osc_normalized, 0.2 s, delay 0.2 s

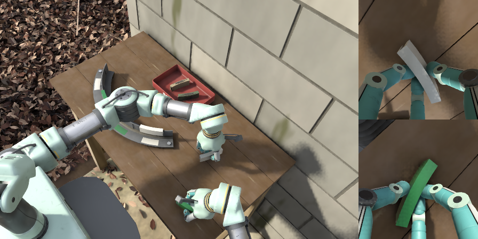R 411 -125 25, -13 42 -90, 95 31 0, 13, tips 0 -21 147, 9 6 148, -9 6 148. L 591 -26 49, 8 -2 -100, -28 -96 0, 13, tips 0 21 147, 10 -7 147, -9 -6 148. Base. Camera 143 -353 1037, 38 42 -82, 77 -64 2

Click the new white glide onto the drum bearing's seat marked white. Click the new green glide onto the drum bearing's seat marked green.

[0.000, 0.000, 0.000, 0.000, 0.000, 0.000, 0.61, 0.000, 0.210, -0.149, -0.229, -0.135, -0.262, 0.236, -0.136, -0.262, 0.025, 0.111, 0.127, 0.001, 0.015, 0.205, 1.00, 0.000, 0.000, 0.000, 0.012, -0.001, -0.005, 0.000, 0.000, 0.000, 0.000, 0.000, 0.000]
